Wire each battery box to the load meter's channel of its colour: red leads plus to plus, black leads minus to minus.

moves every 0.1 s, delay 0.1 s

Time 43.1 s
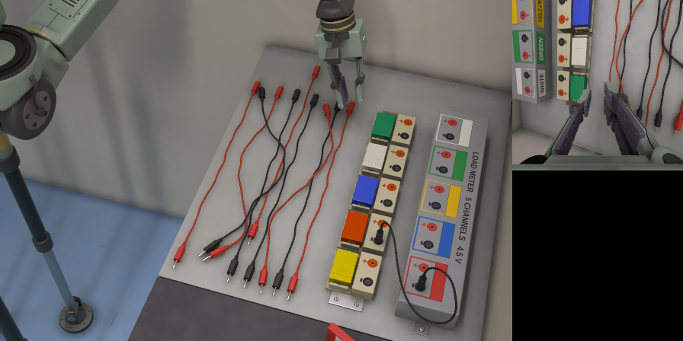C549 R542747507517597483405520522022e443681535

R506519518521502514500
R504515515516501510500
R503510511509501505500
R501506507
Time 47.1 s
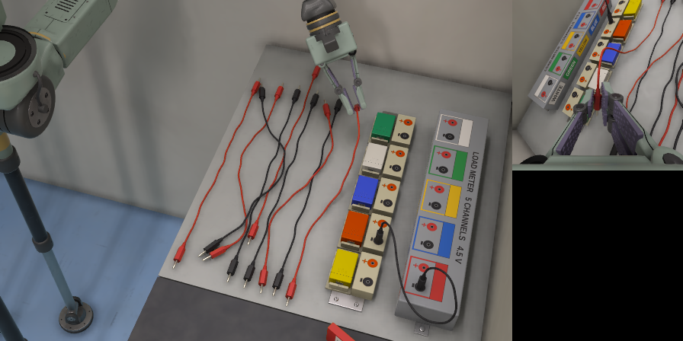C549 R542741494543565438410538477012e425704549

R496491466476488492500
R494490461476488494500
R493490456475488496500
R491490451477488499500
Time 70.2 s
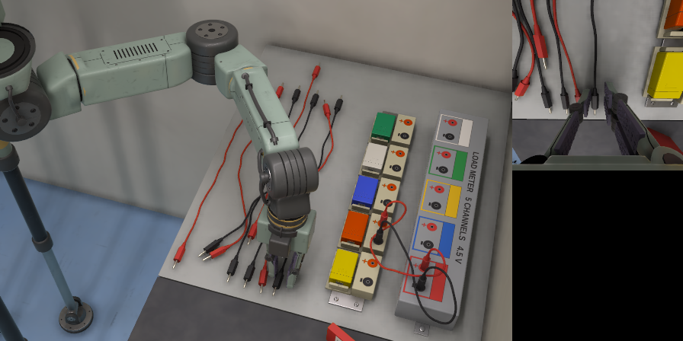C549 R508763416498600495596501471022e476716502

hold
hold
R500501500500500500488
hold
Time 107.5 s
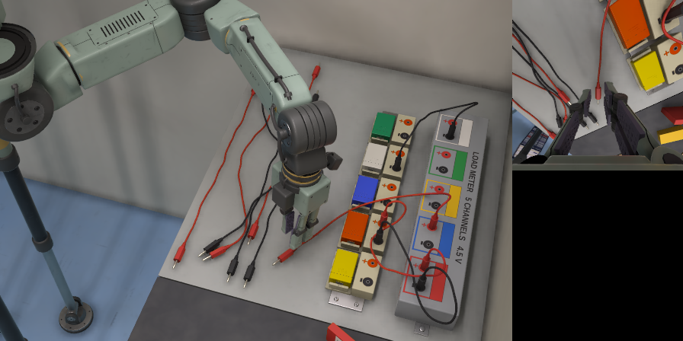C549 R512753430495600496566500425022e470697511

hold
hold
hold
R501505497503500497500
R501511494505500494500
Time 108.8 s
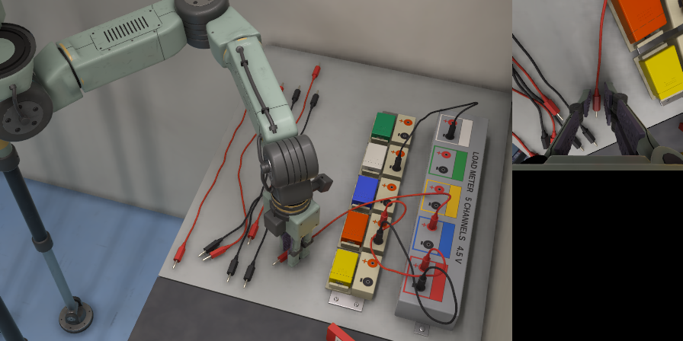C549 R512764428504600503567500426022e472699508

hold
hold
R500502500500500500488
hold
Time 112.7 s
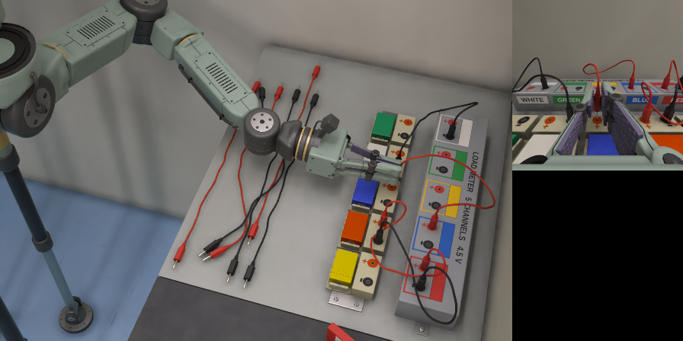C549 R557748461595508471471500404012e437726543

R499502499499499496500
R500504500499500497500
R500504500
R500504500
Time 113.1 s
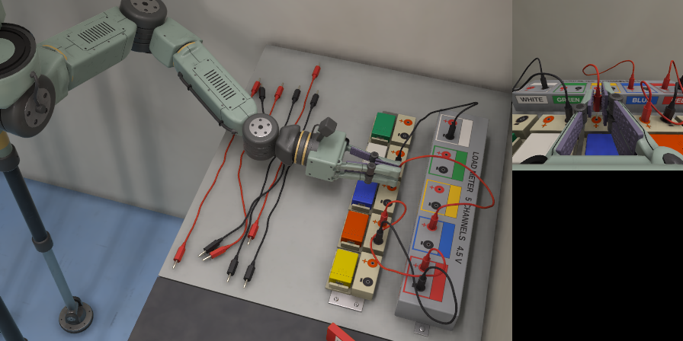C549 R557749461596504472472500404012e436732542

R500506500
R500506500
R500505500
hold
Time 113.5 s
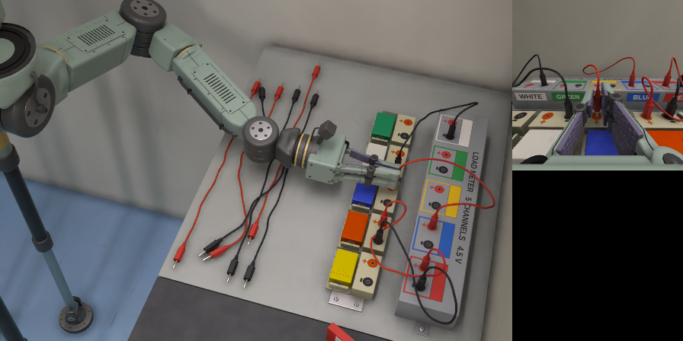C549 R556751461596504472472500404012e435734541

R500503500500500500500
hold
hold
R500508500500500501494
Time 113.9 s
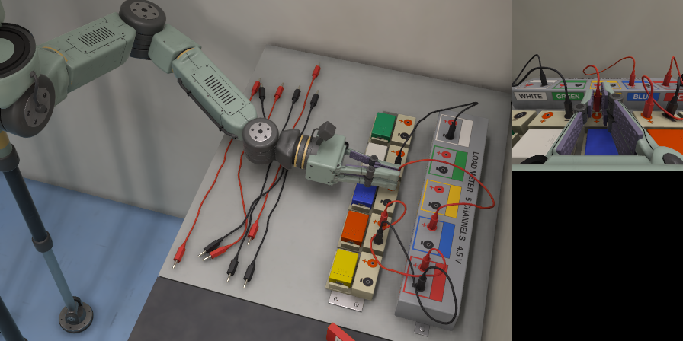C549 R556752461596503472472500404012e435734541

R500513500500500501494
R500517500500500501494
R501519499
R501521499
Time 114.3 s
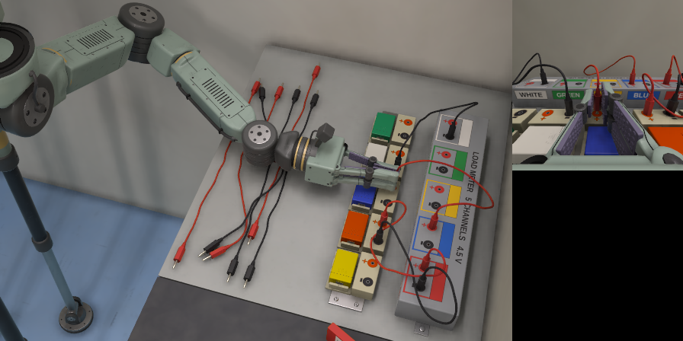C549 R556753461596502472472500404012e434738541

R502525499
R502522499
hold
hold
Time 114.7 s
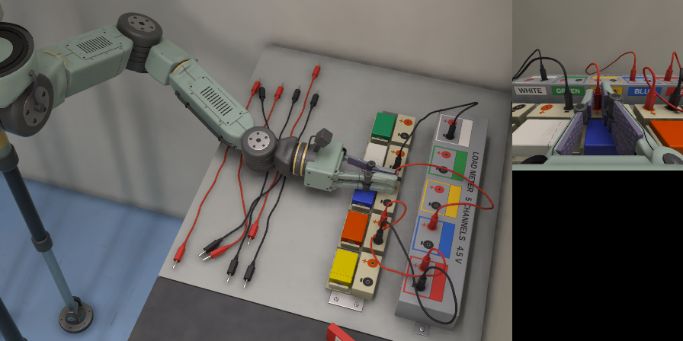C549 R556755461596500472472500404011e433742539

R502511498
R502505498
R502501498
R502498499
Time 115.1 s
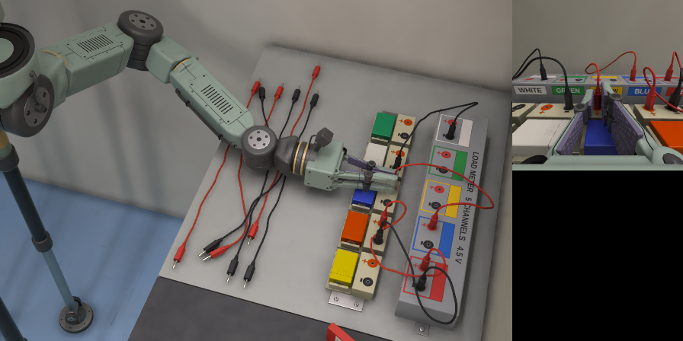C549 R556755461596502472472500404011e434739540

hold
R501497499
hold
hold
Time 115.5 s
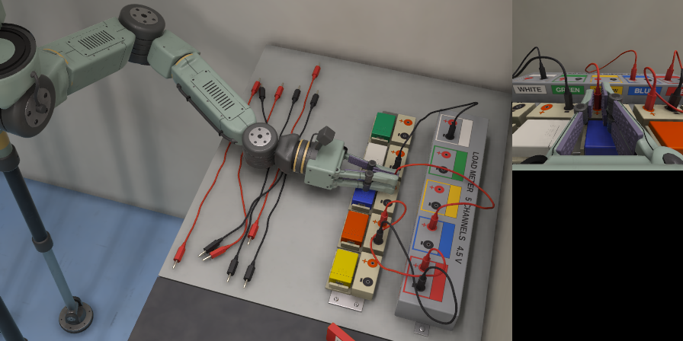C549 R556755461596504472472499404011e434737541

R501497498501501500510
hold
hold
R500501500
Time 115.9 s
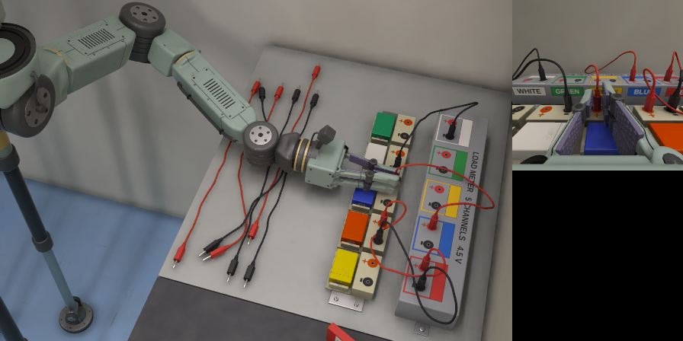C549 R556754460596504471471500404021e435736541

R496500502
R489499504
R483495506501501499500
R479489507503503498500
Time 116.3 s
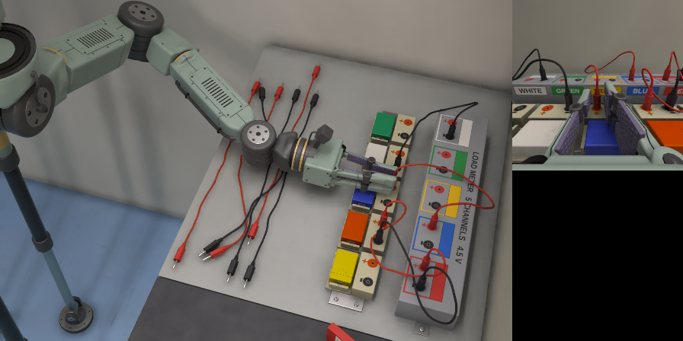C549 R553754461596504471471500404022e431735543

R479482507507509497500
R482476506513515496500
R485475508516519495500
R485478512517521496500
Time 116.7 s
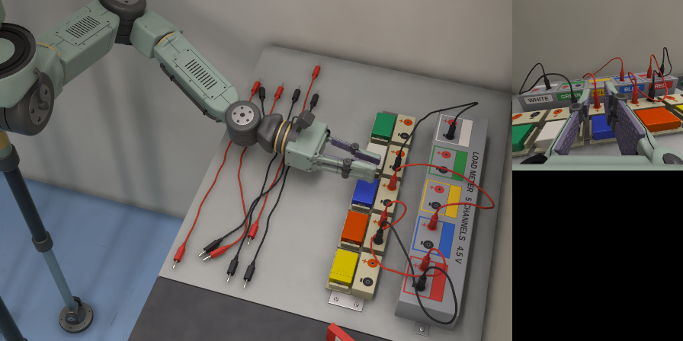C549 R545746464590505457457515411021e421724550

R484484519517521498500
R482488525518521499500
R482493528519520500500
R482496530520519501500
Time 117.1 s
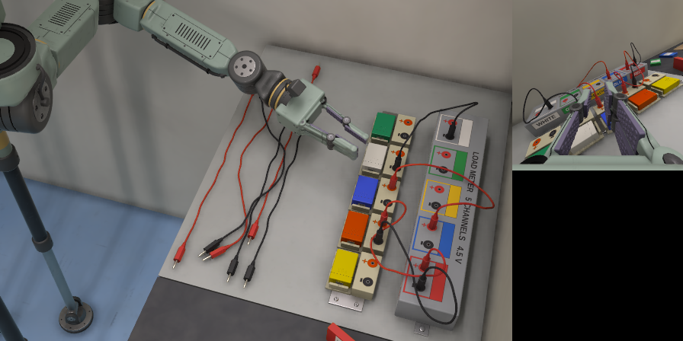C549 R538740473574517435434537435021e411721553

R483498529521517502500
R484498529523516504500
R486498530524514505500
R489499530524512505500
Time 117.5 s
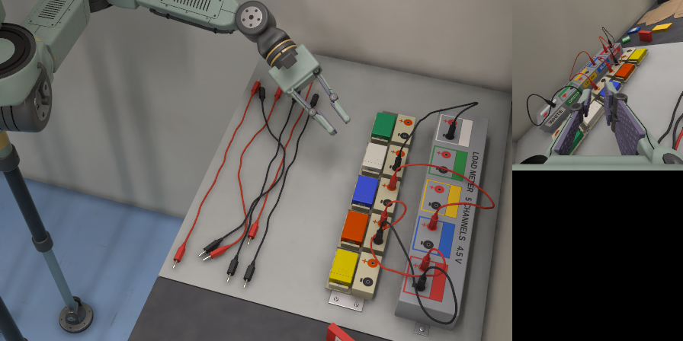C549 R530739485556542428420549467021e409709554

R492499529525511506500e512452494
R495500529525510508500e516449490
R497502529524509509500
R498505529525508510500
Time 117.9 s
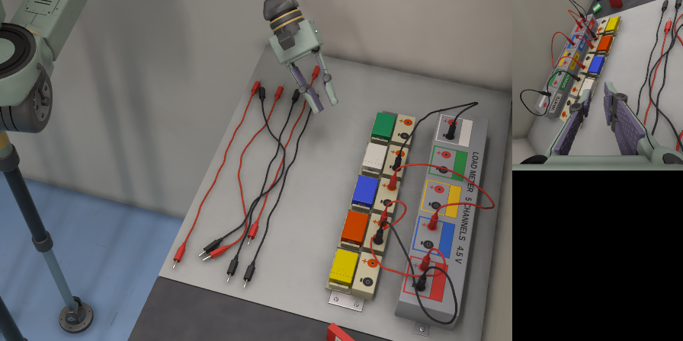C549 R526739498539571441412547497021e415690551

R499509527525506510500
R500512526525505511500e526475483
R500516525525504513500e529489485
R500519522524502513500e530499487
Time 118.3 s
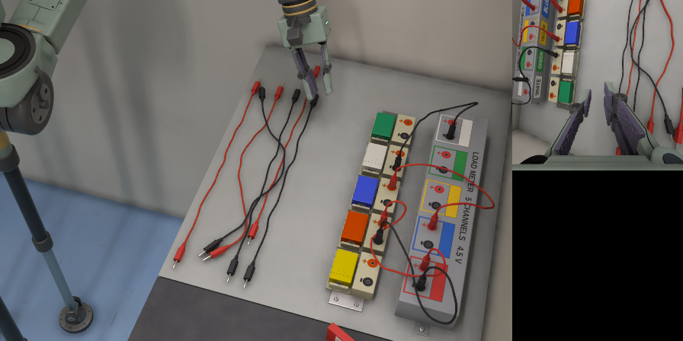C549 R526743510522592468406529520022e425679544

R500521519524502512500e530505488
R499521517524501511500e528501486
R498518514519501509500e521497487
R497513511e508497494
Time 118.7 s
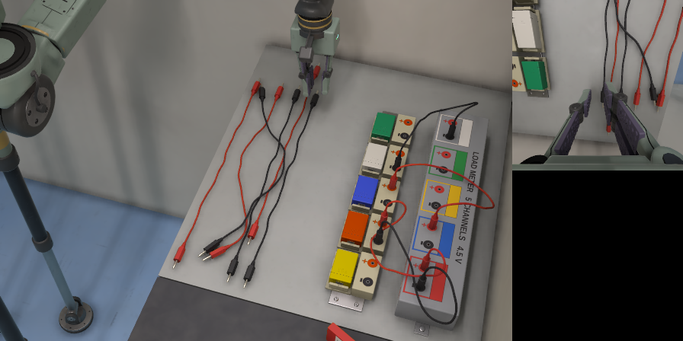C549 R525751518504600500404504528021e436680539

R497509507503500501500
hold
hold
hold
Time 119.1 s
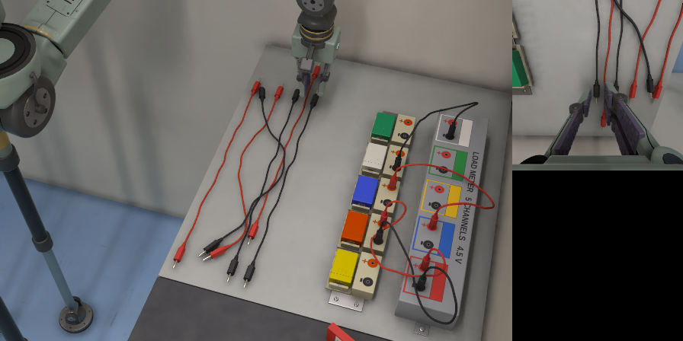C549 R524754521502600505404500528021e436679539

hold
R501511500
R501521499500501500500
R501523499
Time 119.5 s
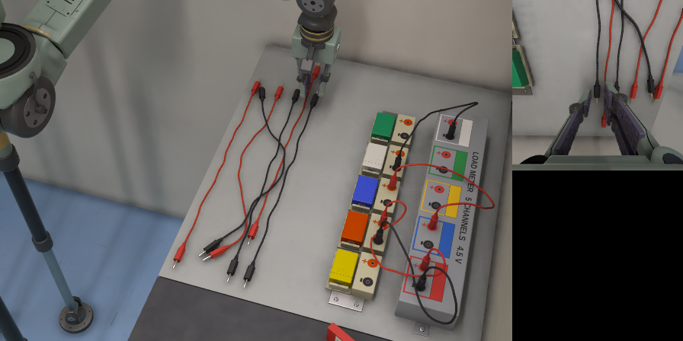C549 R524757520502600506404500528022e437681539

R500517500
R500512500
R500509500
hold
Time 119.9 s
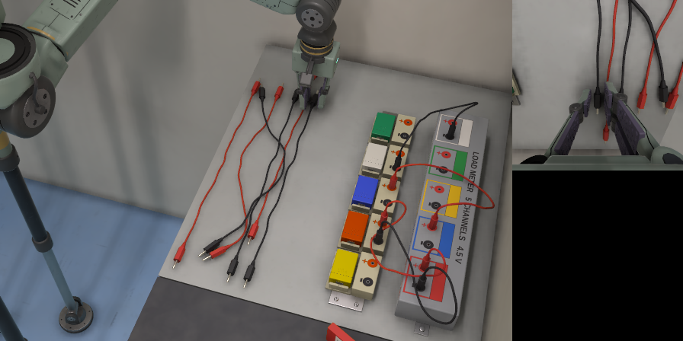C549 R525763520502600506404500529022e438684540

hold
R500507500497500501496
R500509500495500501500
hold
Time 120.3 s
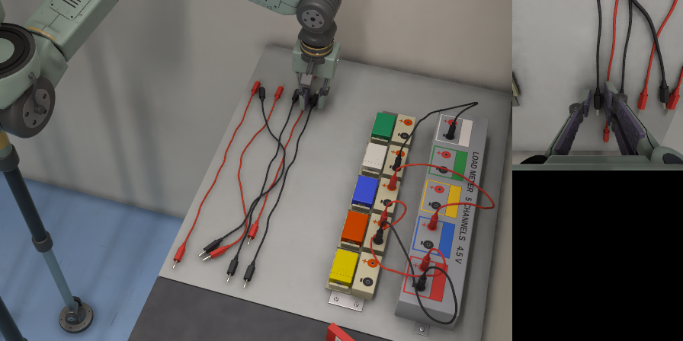C549 R524763520500600503404500529020e438685540

hold
hold
hold
R501507499499500499492
hold
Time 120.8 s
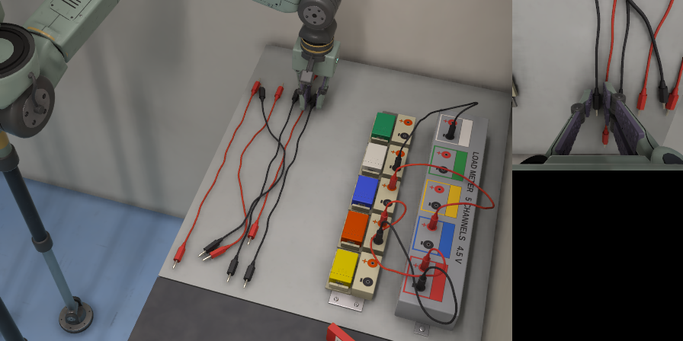C549 R524763521500600502404499529018e438686540

R502506499
hold
hold
R503506499499500499497
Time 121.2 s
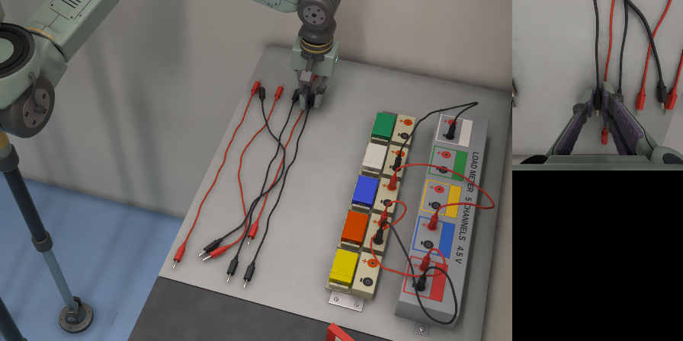C549 R524763521499600501404499529013e438686540

R503506498499500499497
R503506498500500499497
R503506498500500498497
R503506499499500498497
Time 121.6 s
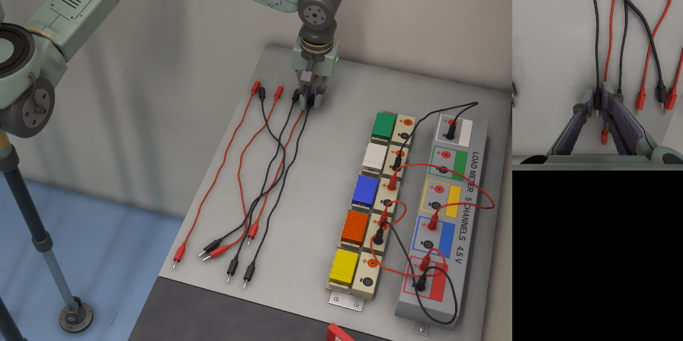C549 R524763521499600502404498529013e438685540

R504506499499500499497
R504506498499500499497
R504506498499500498497
R503506498499500498497
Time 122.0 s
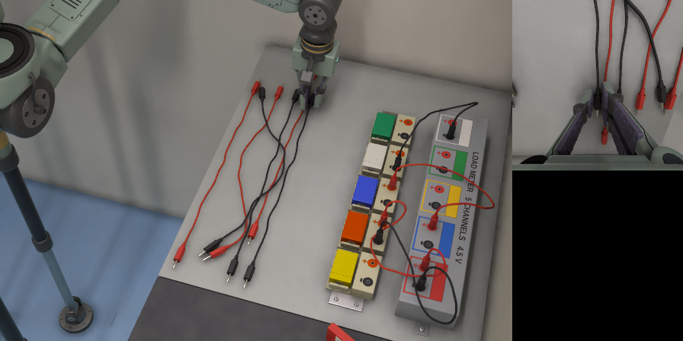C549 R524763521499600502404498529013e438686540

R503506498499500498497
R503506498499500499506
hold
hold
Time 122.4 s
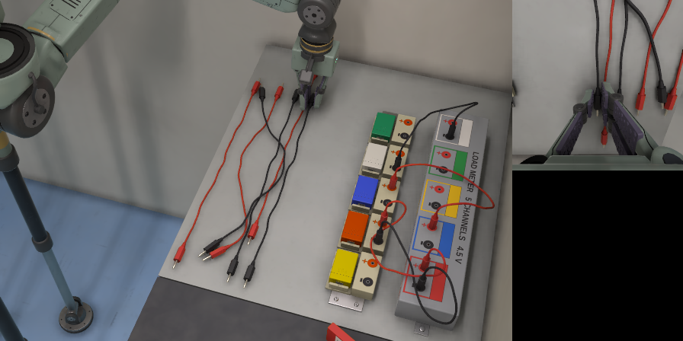C549 R524763521499600501404498529013e438686540

R504499495497500497500
R504492493493498496500
R502484493485495494500
R500478493479493492500
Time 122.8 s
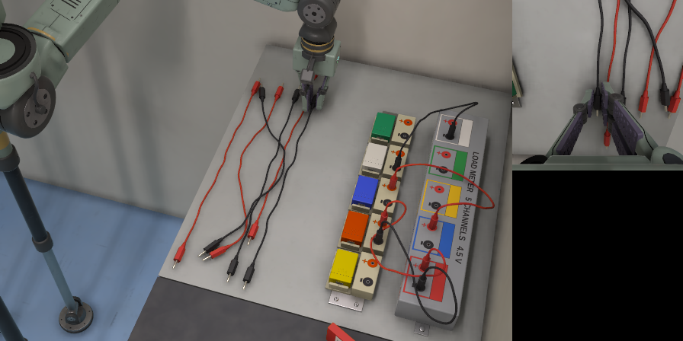C549 R525761519503600495404504527012e435687542

R500477494476493491500
R500478493475493490500
R500478492475492490500
R500479490476491490500
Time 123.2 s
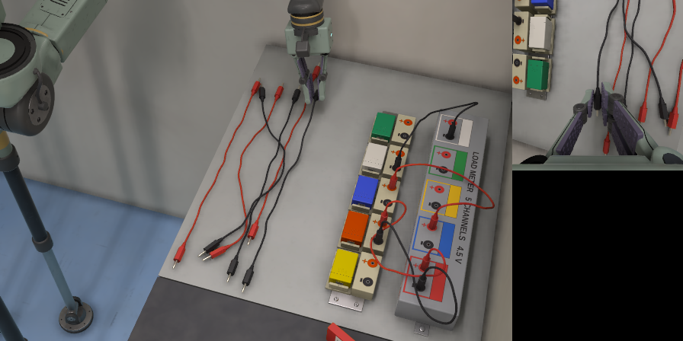C549 R525752516519591462404525511012e422696550

R500480487477491491500
R500482485477490491500
R500483483477489491500
R501484481476489492500
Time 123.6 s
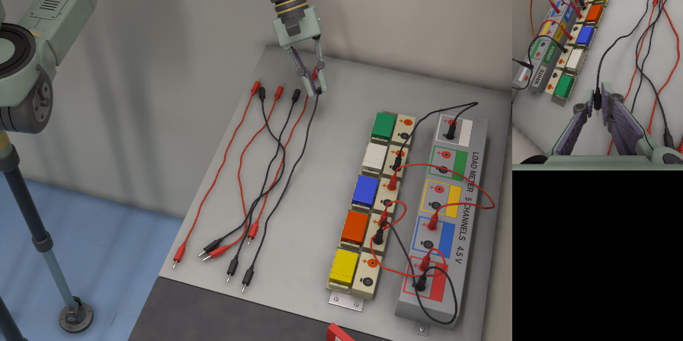C549 R525743510538570439408538486012e410709554

R501486479477489493500e478534502
R502488476477487494500e479533500
R502488473477486496500e479529499
R502488471477486498500
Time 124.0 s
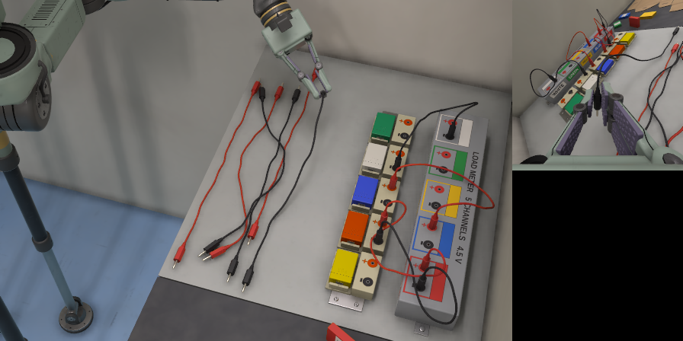C549 R526737500556542429418537457012e401723554

R503489469477487501500
R504489464477486503500
R506490461478486505500
R507490456478487506500
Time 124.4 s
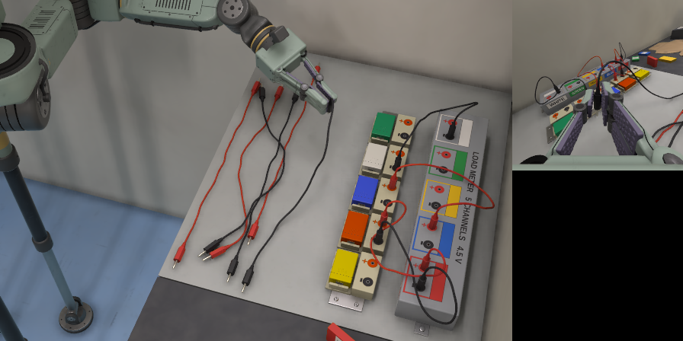C549 R528732486570520432429516432012e398726554

R510492452480488506500
R514495449483489505500
R522500452488489503500
R532506458494487500500e566454483
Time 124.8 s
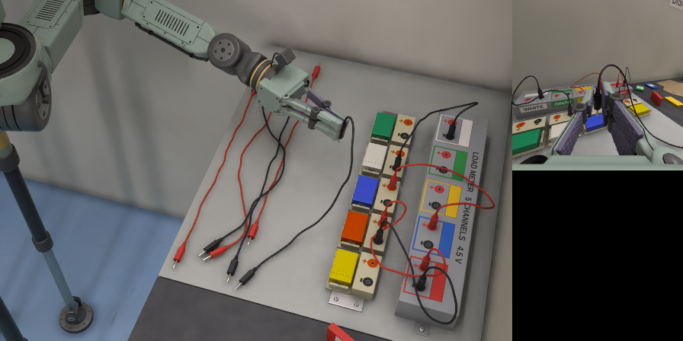C549 R533729466580507441441490420012e414709553

R541513467500485497500e571465473
R545518476505483496500e570475466
R545516482508482495500
R543513484509483496500
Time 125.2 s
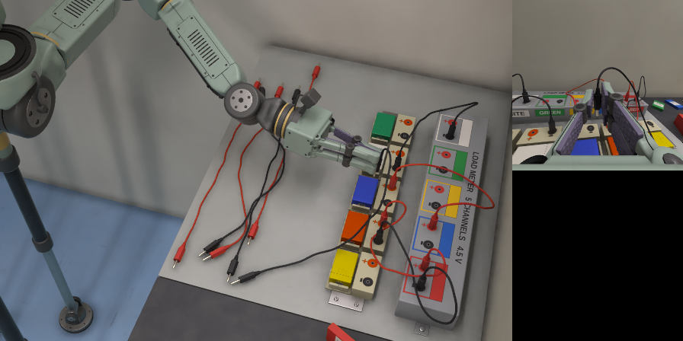C549 R550735453591504459459492409012e442699540

R540512486506489498500
R536510488503496500500
R530507491
R525505492
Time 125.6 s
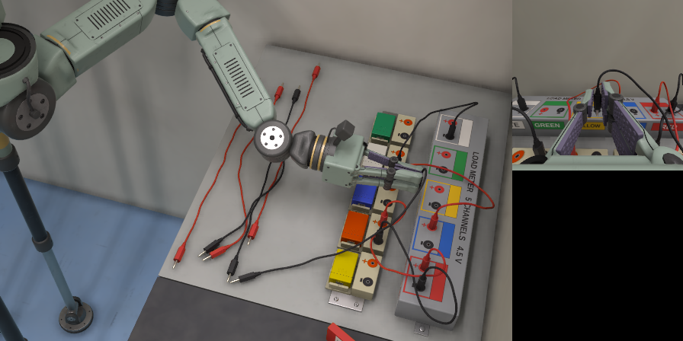C549 R566740448596504472472499404012e456701529

R518505494
R512506497
R505504499
hold
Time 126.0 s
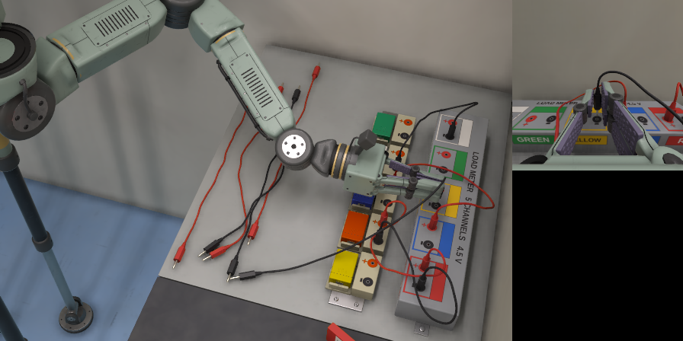C549 R573742446596504471471500404012e460704526

R500500500
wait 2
R500503500
R499506500
R499507500
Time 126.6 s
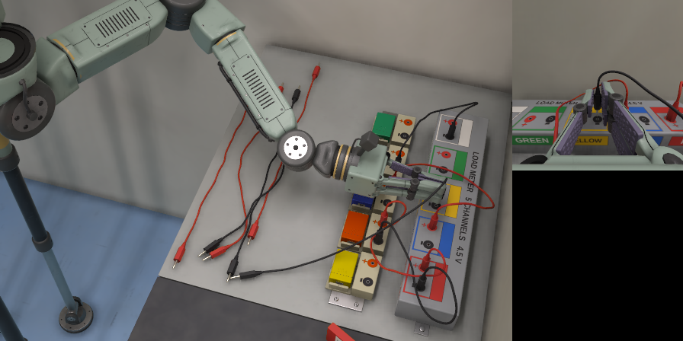C549 R573743446596504471471500404012e460705526

R500506500
R500505500
R500505500
R500503500
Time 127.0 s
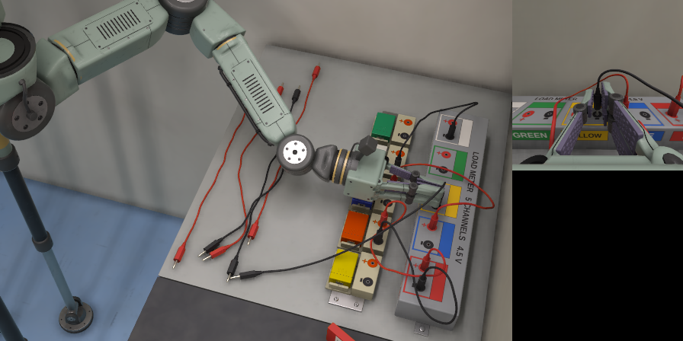C549 R573745446596504471471500404012e460707526

hold
hold
R500507500
R500513500e502506498
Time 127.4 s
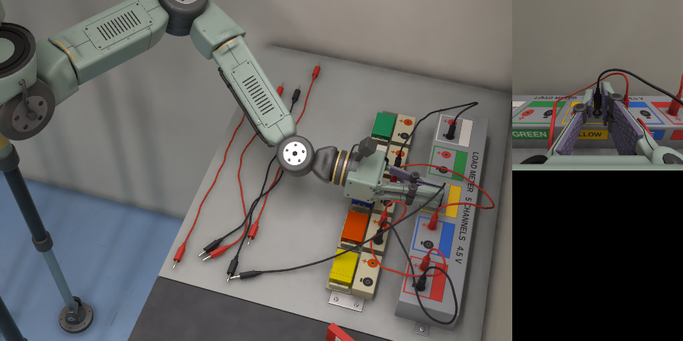C549 R573746446596504471471500404012e460708526

R500513500
R500512500
R500515500
R500514500
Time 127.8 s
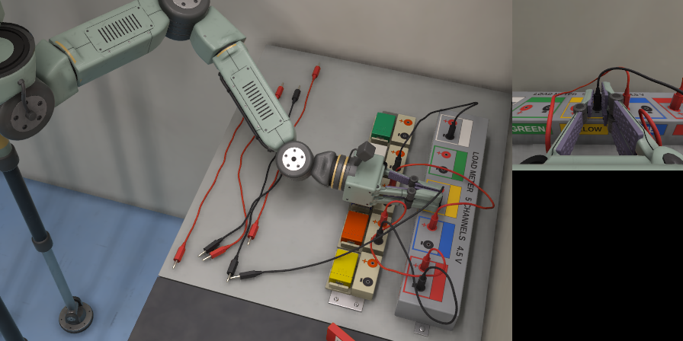C549 R572748446596502471471500404013e460711526

hold
hold
hold
hold
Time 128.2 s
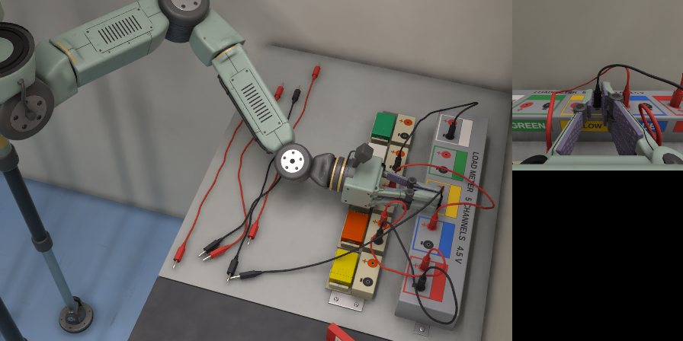C549 R572749446596502471471500404012e460712526

R502507499
R502504499
R502501499
R502498499
hold
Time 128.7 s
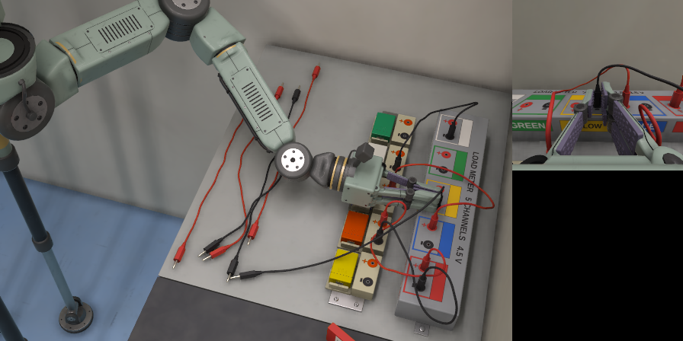C549 R572749446596503471471500404011e460710526

hold
R502498499500500500510
hold
hold
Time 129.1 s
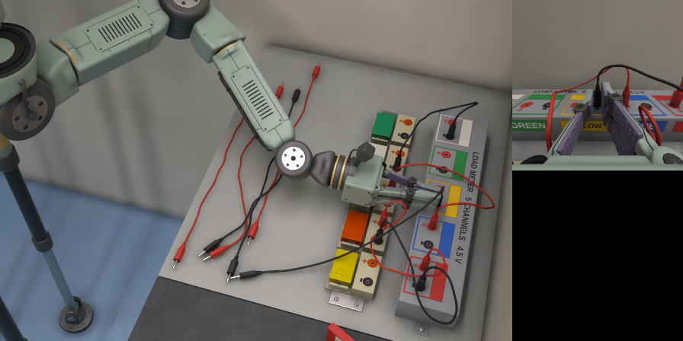C549 R572749446596504472472500404015e460709526

hold
R498499501
R493499503
R486497504
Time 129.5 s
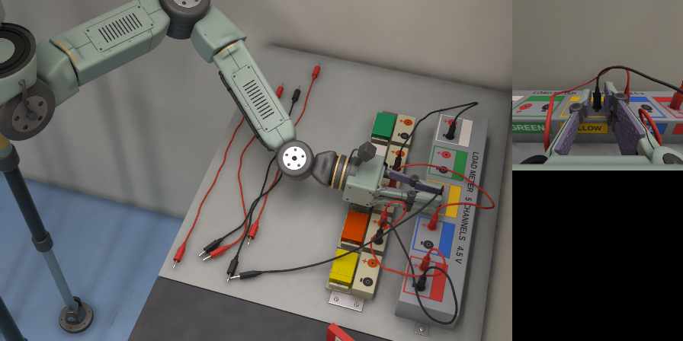C549 R572749446596504471471500404022e460709527

R481490506499498500500
R479482507497494501500
R481471505493487503500
R484465502490481505500e506473491
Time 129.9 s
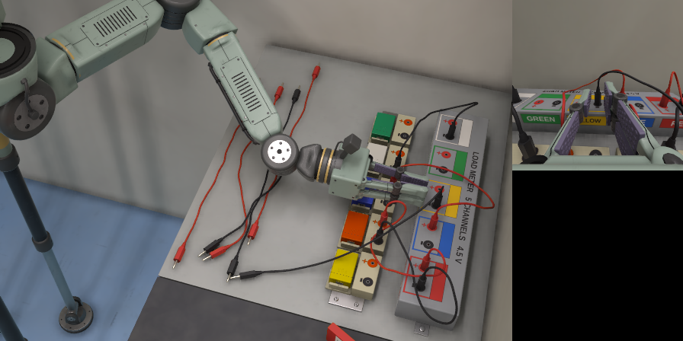C549 R564743449597505477477496403022e456703530

R477469495489478508500
R466478490490478511500
R457492484491483516500
R452502480492489520500
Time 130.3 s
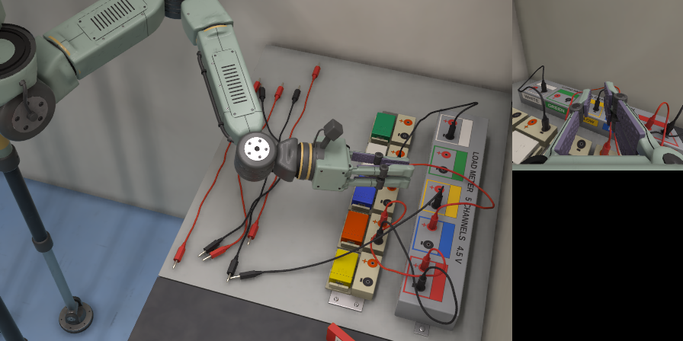C549 R552731446599516505508480402022e461695523

R454507479492496523500
R457508480492502524500
R458508481492504525500
R461508481494505526500
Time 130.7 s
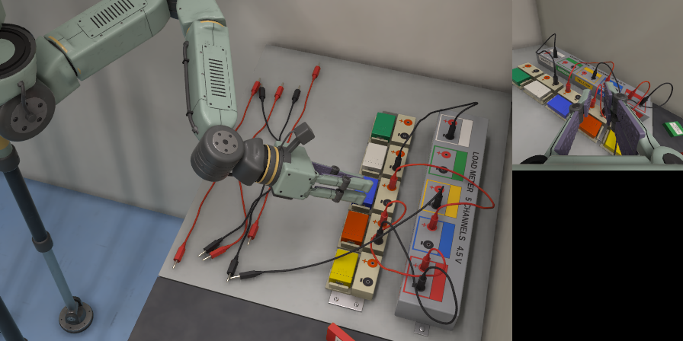C549 R533734438588548505519474405022e461693523

R464508480495505526500
R465509480496505527500e504496494
R467511481498504527500e508498490
R468513482500504527500
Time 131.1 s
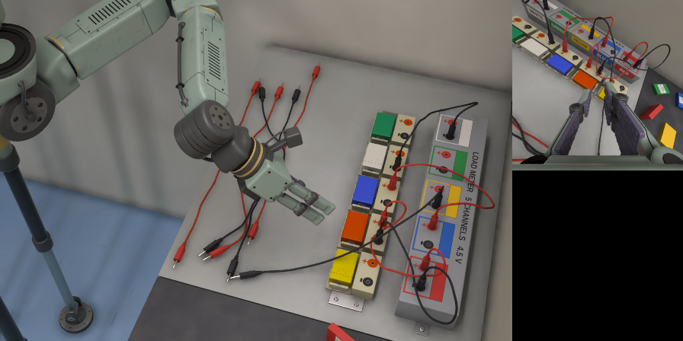C549 R517738429564577495522476406022e463692521

R471516483501504527500
R474517484502504527500
R477519485503504527500
R479519486504504526500
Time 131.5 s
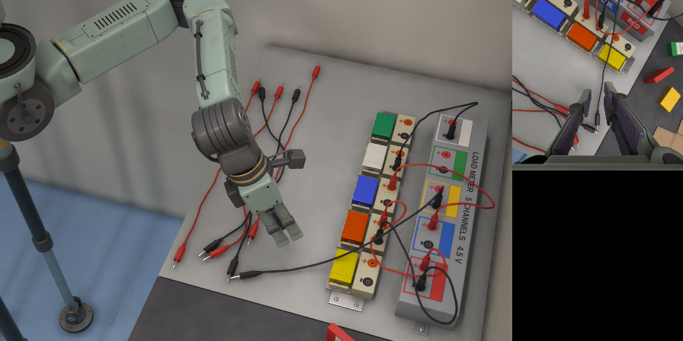C549 R505745422529595494524487404022e469696513

R481519488504504524500e515511476
R484517490503503521500e512511480
R487513493502502513500
R490509495501501505500
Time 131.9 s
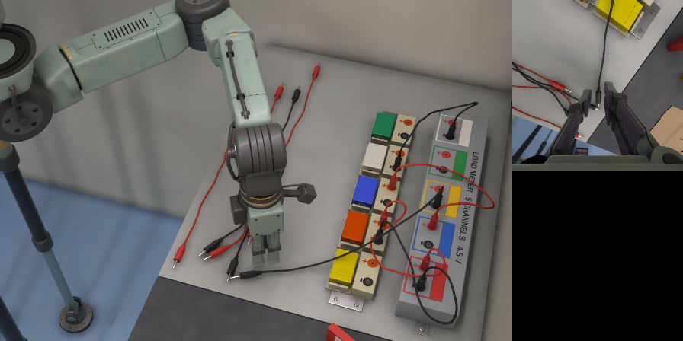C549 R498752418496600498522499402022e474701504

R494504498
hold
hold
hold
